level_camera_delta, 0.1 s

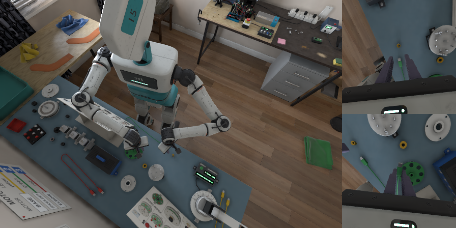R -179 985 205, 1 100 -3, -97 0 -23, 15. L 8 990 210, 6 100 -5, -68 0 -74, 36. Base. Camera 1100, 1 91 42, 100 -1 0

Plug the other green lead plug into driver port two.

R472492489500516500485 L472526525504493505500 B500500500
